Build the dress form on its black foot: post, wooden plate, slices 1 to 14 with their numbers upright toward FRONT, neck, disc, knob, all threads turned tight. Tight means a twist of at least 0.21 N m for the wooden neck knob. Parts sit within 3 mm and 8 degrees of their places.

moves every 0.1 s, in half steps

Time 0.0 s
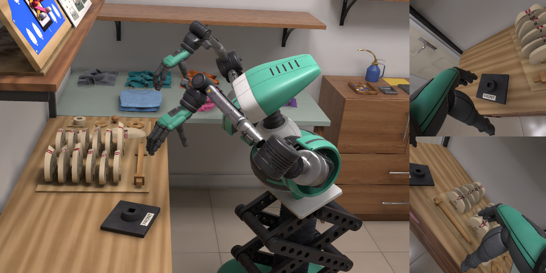C524 R477651695501600501409501457096t515488623i521606624m504606625r487607622l472604602e533648769 L479669606500600500590500543096t515512623i521394624m504394625r487393622l472396602e554648555

hold
L500498500
L502494500
R500502500e500494504 L502488502e492506500
Re500490508 L502482502e490504502
Re502486510 L502478502e494498502
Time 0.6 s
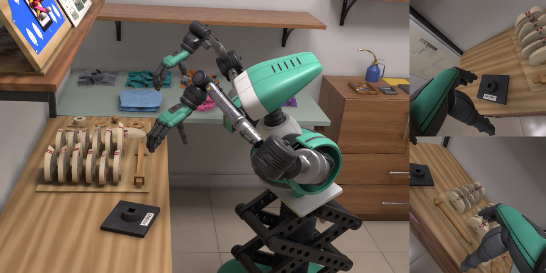C524 R477651695501600501410501457096t515488623i521606624m504606625r487607622l472604602e533647769 L479666607499600500590500543096t515512623i521394624m504394625r487393622l472396602e553649555

Re500486510 L502476500e498492504
Re500484510 L502474500e500488504
R498500498e500480512 L500468500500500502500e502480506
Re500480512 L502466500e504476506
Re502478514 L502462500e504472508
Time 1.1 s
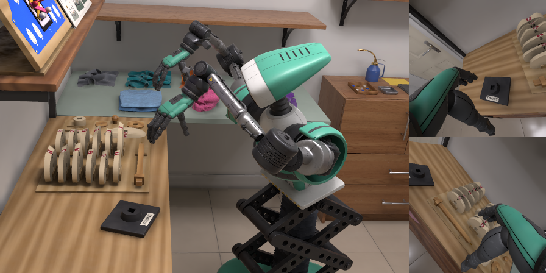C524 R477651695501600501409501457096t515488623i521606624m504606625r487607622l472604602e533643772 L479658607499600500590501543096t515512623i521394624m504394625r487393622l472396602e553645556

Re500478514 L502462500e504470510
Re502474514 L500458500e506466510
Re500474514 L500456500e506464512
Re502472514 L500454500e506462512
Re504470514 L500454502e508460512
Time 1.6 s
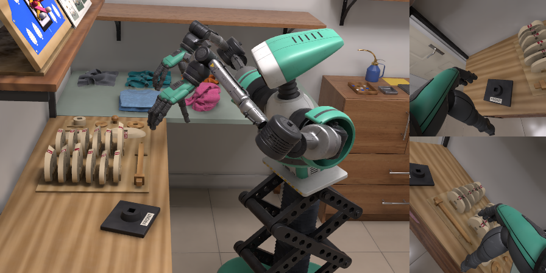C524 R477651695501600501410501457096t515488623i521606624m504606625r487607622l472604602e534637775 L479647607499600500590501543096t515512623i521394624m504394625r487393622l472396602e554636559

Re506468512 L500454500e508460512
Re510464510 L500452500e506460512
R500500498e512462510 L500452498e506464512
Re512458508 L500454500e504464514
Re514454508 L500452500e506462514
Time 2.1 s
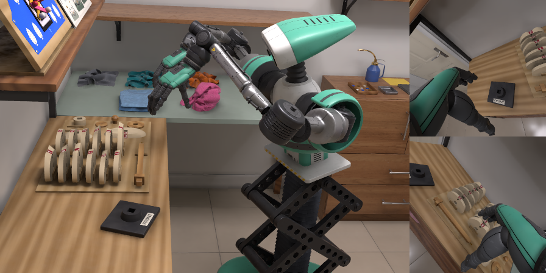C524 R477651695501600501410501457096t515488623i521606624m504606625r487607622l472604602e536628778 L479635607499600500590501543096t515512623i521394624m504394625r487393622l472396602e556626562

Re514452508 L500454502e504462514
Re514452508 L500456500e506464512
Re512452506 L500458498e506464512
R500498500e508456506 L500460498e504466510
Re506456506 L498462500e504468510
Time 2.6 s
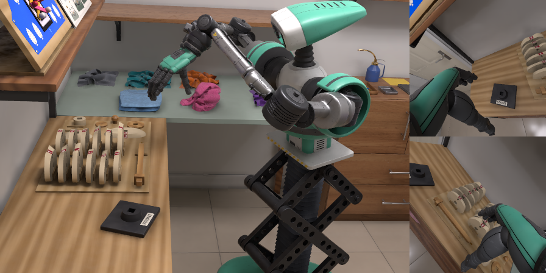C524 R477651695501600501409501458096t515488623i521606624m504606625r487607622l472604602e539616780 L479624606499600500590501543096t515512623i521394624m504394625r487393622l472396602e557617565

Re504460504 L498464500e504470510
Re504466504 L500468500e502474510
Re502474502 L500474500e500482508
R500498498e502478502 L500476498e498486508
Re502482502 L500480498e498490508
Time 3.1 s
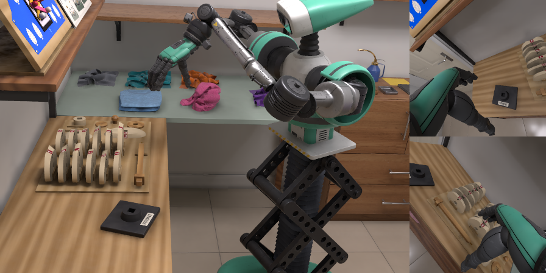C524 R477651695501600501409501458096t515488623i521606624m504606625r487607622l472604602e539608781 L479617606499600500590501543096t515512623i521394624m504394625r487393622l472396602e558611567

R500496500e500486502 L500482500e496492508
Re500488502 L500486500500500500500e496496506
L500490500e494502508
L500496500e494508506
hold
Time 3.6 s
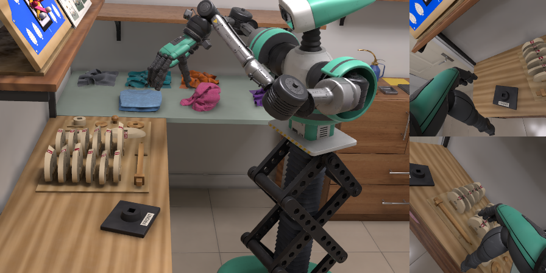C524 R477651695501600501409501458096t515488623i521606624m504606625r487607622l472604602e539606781 L479615606499600500590501543096t515512623i521394624m504394625r487393622l472396602e557612569

hold
hold
hold
R500504478500502502500t500505501i500495501m500494500r500495500l500496502 L518502484500504498500e520496478
R499514454498502504500t500511501i500489501m500489500r500489500l500492504 L538506465500510496500e535496460
R497524428498504504500t500511501i500488501m500488500r500488500l500492504 L555510445500514492500e555506441
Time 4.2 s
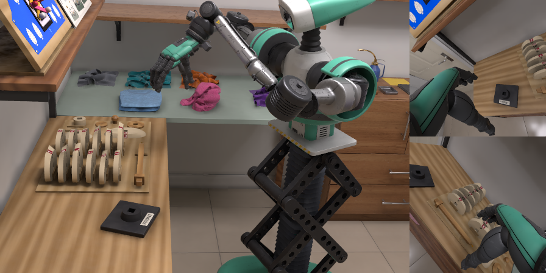C524 R477652691500600500409500458092t515493624i521600625m504601625r488601622l472600604e534612779 L482616604500600500592500540096t515512623i521394624m504394625r487393622l472396602e560611565

R495528414498506506500t500512500i500488500m500488500r500488500e395654429 L567514435500518492500e561518439
R495532400496508506500t500512500i500489500m500488500r500488500l501494503e399650401 L575516427500520490500e571526437
R497532392496508508500t500512500i500489500m500488500r500488500l501490503e413610389 L583516423500522490500e583528441
R499534388498508508500t500512500i500489500m500488500r500488500l500489502e426584383 L587516421502522488500
R498534386498508508500i500497500m500499500r500495500l500491501 L589518419502522488500
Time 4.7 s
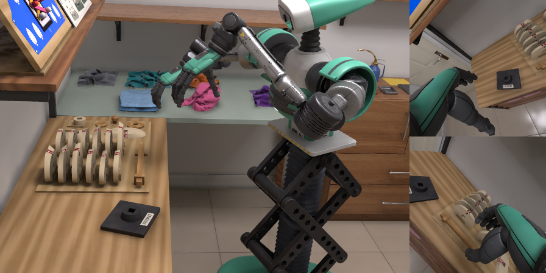C524 R476661667495600498407495464054t515512624i521581626m504581625r488582622l473586609e511643757 L501620586508600499597493524096t515512623i521394624m504394625r487393622l472396602e578617550

R496534386498508508500t500498500i500499500m500499500r500499500 L589518419500524488500
R497538388496508508500t500501500i500498500m500497500r500498500l500497500 L587518421500524490500
R497540390496508508500t501511498i500492499m500495499r500498500l500497500 L587516421500524490500
R497542392496508508500t500500499i500499500m500499500r500499500l500500499 L587516421500522488500
R497548394496508508500t499500500i500501500m500499500r500499500l500499500 L587518421500522488500
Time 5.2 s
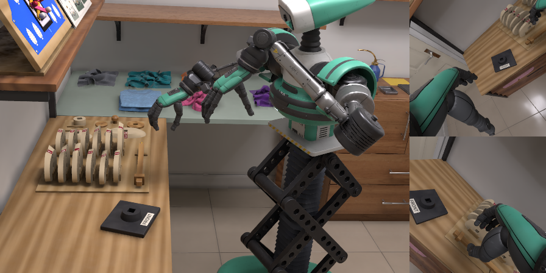C524 R474670639488599497405488471041t516520623i521575625m504578625r488578622l472580609e503655728 L523625566516599497599485504096t515512623i521394624m504394625r487393622l472396602e603622542

R497552394496508508500t499496501i500502500 L585518421500522488500
R497560398496508508500m500499500e505518412 L585518421500524490500
R495566404498508510500 L587516421500524488500
R495574410496508510500 L587518421500522488500
R495580414496508508500 L587518423500522488500
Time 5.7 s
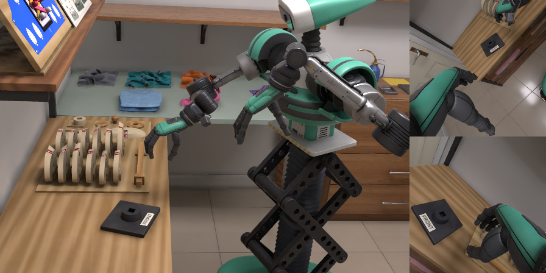C524 R473685614480598496405480478046t515516624i521577625m504577625r488578622l472580609e505660706 L545630546523597493596476485096t515512623i521394624m504394625r487393622l472396602e627621542

R497586420496506506500 L587518423500522490500
R495586426498506508500 L587516421500524490500
R497576444498506506500 L585516423500524490500
R497560460498506504500e523506460 L581518425500522490500
R498538480 L569514437500518490500
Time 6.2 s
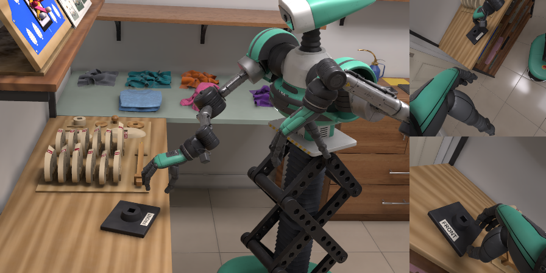C524 R473704598475597496405475483046t515516624i521577625m504577625r488578622l472580609e512664689 L566634526529595488589469467096t515512623i521394624m504394625r487393622l472396602e643615547

R498516492498500502500 L553510453500514492500
L530506476500510496500
L512502490
R498500502
hold
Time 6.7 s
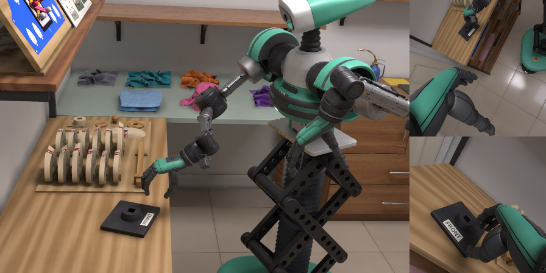C524 R472706597474596496405474484046t515516624i521577625m504577625r488578622l472580609e513664689 L574636520531594486585466460096t515512623i521394624m504394625r487393622l472396602e646614549

hold
R500506504500506504500
R502516506498512510500
R502526508498516516500
R502534508498518518500
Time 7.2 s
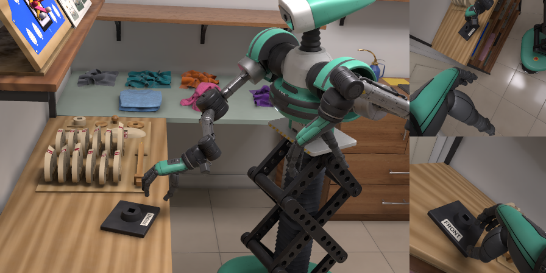C524 R472709598468595497406468490046t515516624i521577625m504577625r488578622l472580609e515665687 L574636520531594486585466461096t515512623i521394624m504394625r487393622l472396602e646614549

R502540508498518518500
R502542506498516516500
R500542506500512510500
R498540504
R492526504500502502500
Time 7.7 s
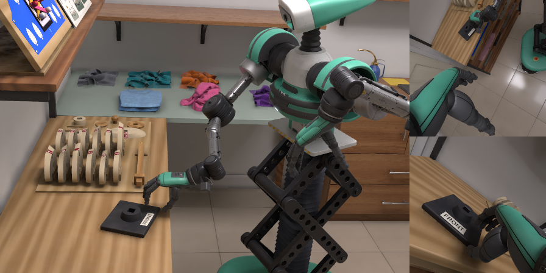C524 R472719599458591501409458501046t515516624i521577625m504577625r488578622l472580609e521668682 L574636520531594486585466461096t515512623i521394624m504394625r487393622l472396602e646614549

R486512504
R482500508
R480498512
R478498516
R476500522e482496520
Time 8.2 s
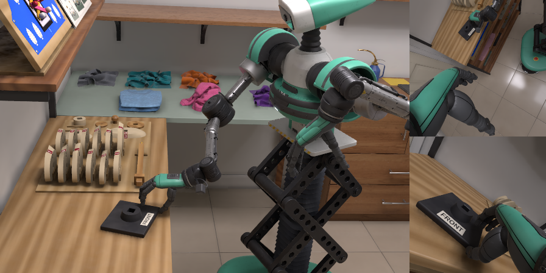C524 R468720601458591500409458501049t516513625i521577625m504577625r488578622l472580609e520668684 L574636520531594486585466461096t515512623i521394624m504394625r487393622l472396602e646614549

R472500526500500500500t499504500
R468502528t497507499
R464504530t494510499
R460506535t491515499
R454506537t490520500
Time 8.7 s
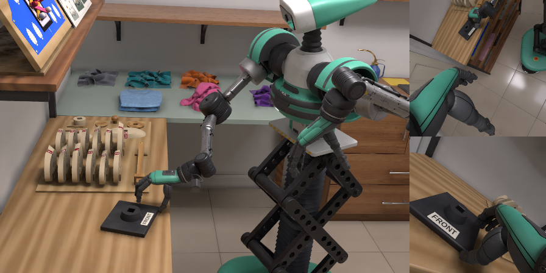C524 R464719604459591498409459501060t525502624i521577625m504577625r488578622l472580609e517668689 L575636519531594486585466461096t515512623i521394624m504394625r487393622l472396602e646614549

R450508537t489524499
R450508537t488528499
R454508537t485533498
R468506534t484537497
R484504528t483540496
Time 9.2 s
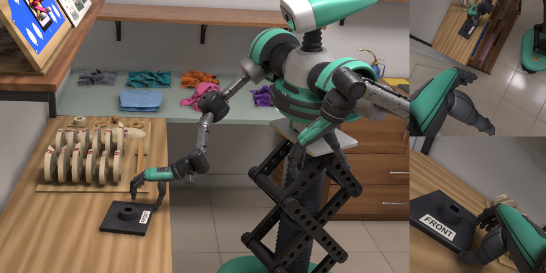C524 R460719608460592498408460501061t526501624i521577625m504577625r488578622l472580609e515668692 L574636519531594486585466461096t515512623i521394624m504394625r487393622l472396602e646614549

R490504522t483541494
R486500520t482538492
Rt485534491
R484496512
hold
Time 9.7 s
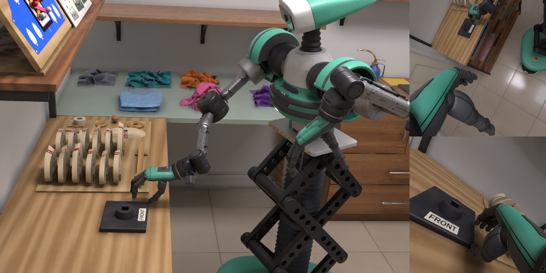C524 R460719611458591500409458501036t506526622i521577625m504577625r488578622l472580609e515668694 L574636520531594486585466460096t515512623i521394624m504394625r487393622l472396602e646614549

Rt499519495
Rt501516496
Rt502513497
Rt504510498
Rt505507499
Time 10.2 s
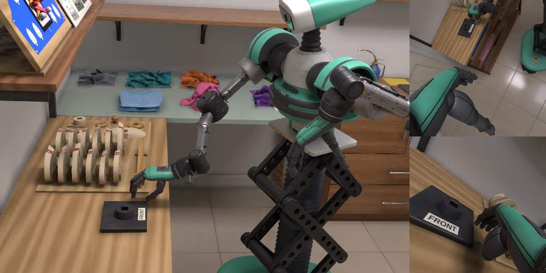C524 R460720611458591500409458501033t504530622i521577625m504577625r488578622l472580609e515668694 L574636520531594486585466460096t515512623i521394624m504394625r487393622l472396602e646614549

Rt506504500
Rt508502500
Rt509499501
Rt511497501
Rt512495502
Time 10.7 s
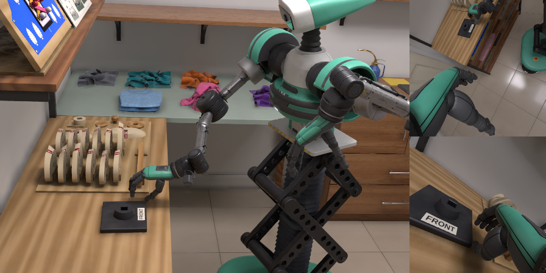C524 R459719612458591501409458501034t510528622i521577625m504577625r488578622l472580609e514668694 L574636520531594486585466461096t515512623i521394624m504394625r487393622l472396602e646614549

Rt511494502
Rt510492502
Rt508491501
R510492496t507489501
R526474498t503491501
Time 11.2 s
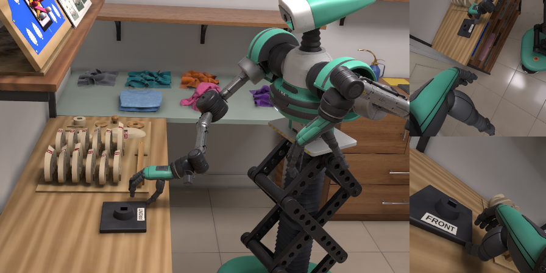C524 R459719611458591500409458501043t521519624i521577625m504577625r488578622l472580609e514668694 L574636520531594486585466461096t515512623i521394624m504394625r487393622l472396602e646614549

R528446508t497496500e484490520
R518428524500500498500t494500500e474482534
R499426550500498492500t494501500
R487438574502496486500t496501500
R477450596502496482500
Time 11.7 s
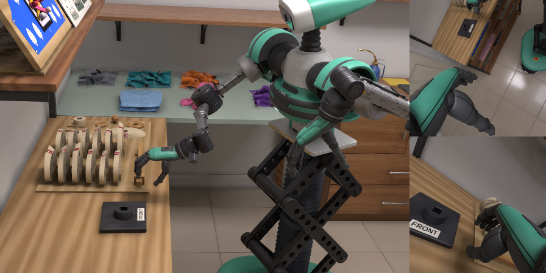C524 R462704619462592500408462500046t516516624i521577625m504577625r488578622l472580609e509665705 L574636520531594486585466461096t515512623i521394624m504394625r487393622l472396602e646614549

R473456608502496480500e477474608
R472464614502496478500e485468612
R470470616502496478500e493464612
R470484616502496476500e503466610
R468498616502496476500e511464606
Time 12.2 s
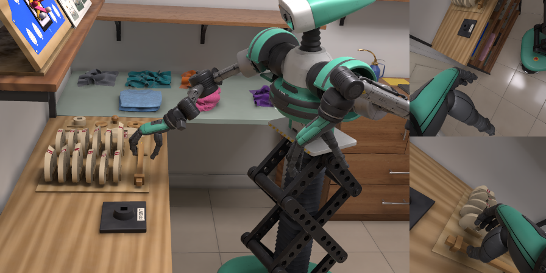C524 R456696647479598499402479496046t515516624i521577625m504577625r488578622l472580609e506658733 L574636520531594486585466461096t515512623i521394624m504394625r487393622l472396602e646614549

R469518610502496474500e519466594
R471536602502496476500e523468582
R479546580500496480500
R485546556500496484500
R490530528
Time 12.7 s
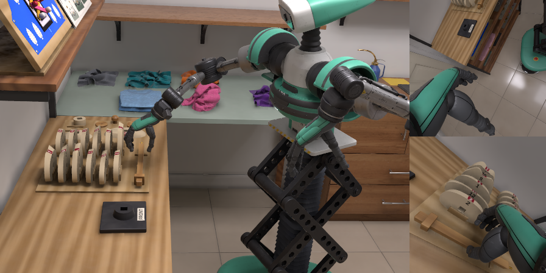C524 R451704670498600499400498492046t515516624i521577625m504577625r488578622l472580609e511651751 L574636520531594486585466461096t515512623i521394624m504394625r487393622l472396602e646614549

hold
hold
R502498500
hold
R500504500
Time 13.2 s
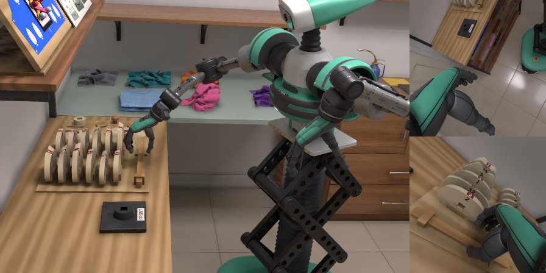C524 R451706671499600499400499492046t515516624i521577625m504577625r488578622l472580609e511651751 L574636520531594486585466461096t515512623i521394624m504394625r487393622l472396602e646614549

R502522500
R504538498
R506548498
R504548498
R502544500
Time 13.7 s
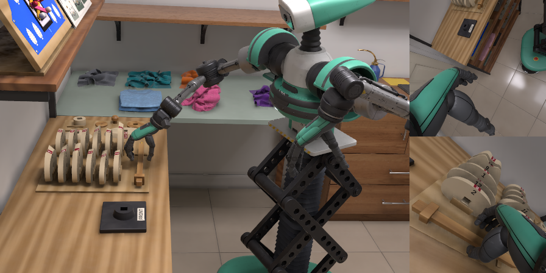C524 R451715671499600500400499492046t515516624i521577625m504577625r488578622l472580609e512654750 L574636520531594486585466461096t515512623i521394624m504394625r487393622l472396602e646614549

R502536500
R500518500
R500506500
hold
Rt500504500i500497500m500496500r500496500l500497500
Rt500505500i500496500m500495500r500495500l500495500
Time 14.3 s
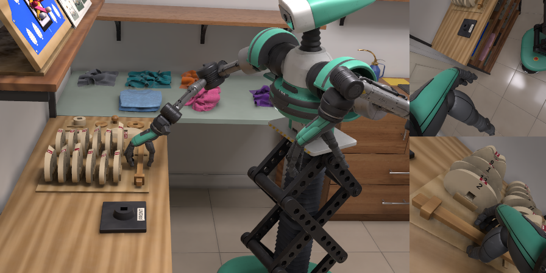C524 R452719671499600499400499492045t515516624i521576625m504576625r488577622l472579609e513656749 L574636520531594486585466461096t515512623i521394624m504394625r487393622l472396602e646614549

Rt500505500i500496500m500495500r500495500
Rt500504500i500496500m500495500r500495500l500495500
Rt500504500i500496500m500495500r500495500l500495500
Rt500504500i500496500m500495500r500495500l500495500
Rt500504500i500496500m500495500r500495500l500495500
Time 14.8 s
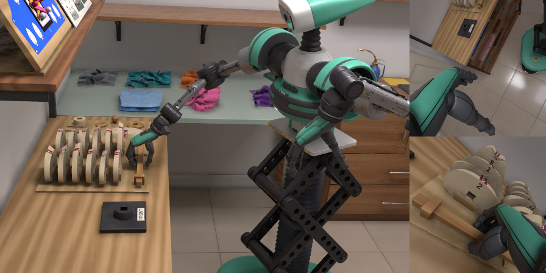C524 R452719671499600499400499492030t515523624i521570625m504568625r488568622l472571609e513656749 L574636520531594486585466461096t515512623i521394624m504394625r487393622l472396602e646614549

Rt500504500i500496500m500495500r500495500l500495500
Rt500505500i500496500m500495500r500495500l500495500
Rt500505500i500496500m500495500r500494500l500495500
Rt500505500i500496500m500495500r500494500l500494500
Rt500502500i500496500m500497500r500494500l500494500
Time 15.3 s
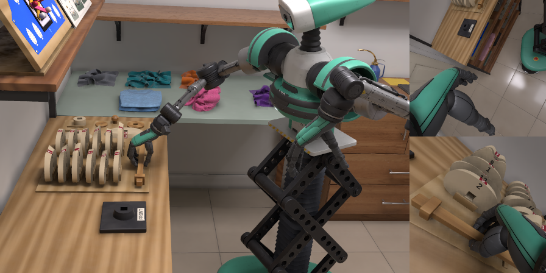C524 R451719671499600500400499492019t515529625i521564625m504561626r488561622l472563609e513656749 L574636520531594486585466461096t515512623i521394624m504394625r487393622l472396602e646614549

Rt500500499i500496500m500500499r500500499l501494500
Rt500500499i500496500r500501499l501494500
Ri500495500m500501500l500494500
Rt500508499i500498499m500498500r500499500l500501500
Rt501518496i500495498m500496499l500502500
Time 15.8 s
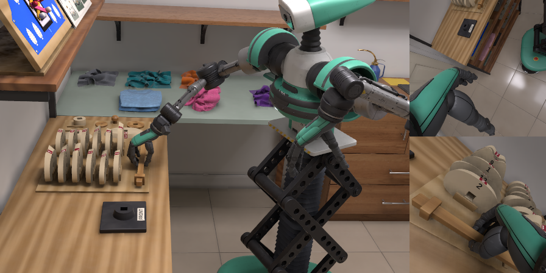C524 R451719671499600500400499492018t515527624i521559626m504561625r487560621l472555609e513656749 L574636520531594486585466461096t515512623i521394624m504394625r487393622l472396602e646614549

Rt502526492i499491496m500493498r500497499
Rt502523492i499489496r500496499
Rt502523492i499487495m500492497l500499500
hold
Rm501492497
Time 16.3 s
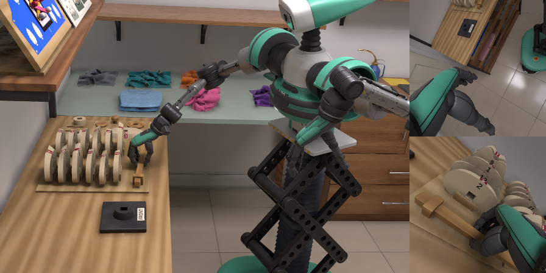C524 R452719671499600500400499492014t515531624i520560625m503560625r487559622l472556609e513656749 L574636520531594486585466461096t515512623i521394624m504394625r487393622l472396602e646614549

hold
hold
R500482500
R500458500
R500430500
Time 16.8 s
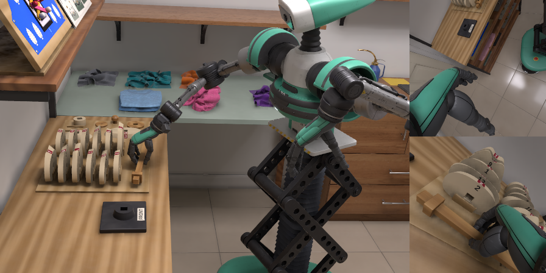C524 R451716671499600499400499492014t516531624i520560625m504560625r487559621l472556609e513655750 L573636520531594486585466461096t515512623i521394624m504394625r487393622l472396602e646614549

R502414498502500500500
R500414484508492504500e480474492
R502428466518484508500
R501444450524476512500
R501454444526472514500
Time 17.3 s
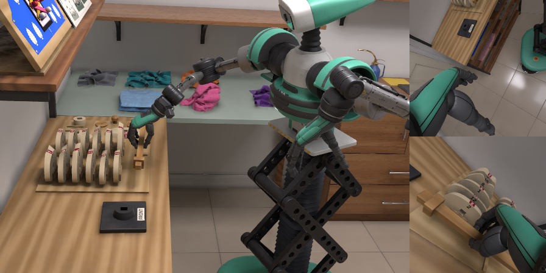C524 R452698665494599509402496483014t516531624i520560625m504559625r487558621l472556609e508651746 L574636520531594486585466461096t515512623i521394624m504394625r487393622l472396602e646614549

R501458444526472514500t500523492r501497499
R501458446526472514500
R501460446526472514500
R501460446526472514500
R503462446526472514500
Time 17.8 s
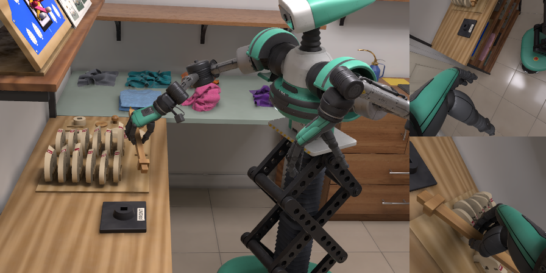C524 R451688653479594528410492458014t516531624i520560625m504559625r488558621l472556609e502649733 L574636520531594486585466461096t515512623i521394624m504394625r487393622l472396602e646614549

R503460446526472516500
R503462446526472516500
R503464446526472516500e483476452
R503468446524472518500
R501470446522472520500t499523492
